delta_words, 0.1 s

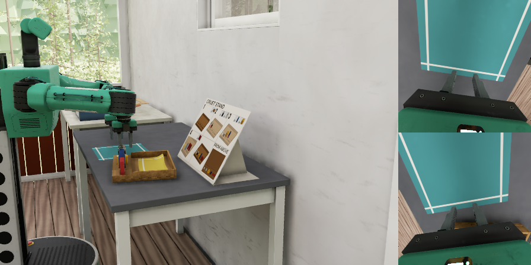R -359 490 1934, 0 100 0, 93 0 37, 40. L -438 493 2131, 0 100 1, -93 0 -37, 40. Base. Camera 546, 0 22 98, 100 1 0

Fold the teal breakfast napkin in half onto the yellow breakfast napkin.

R down 5 tipaway 0 L right 1 down 6 near 1 B500500500
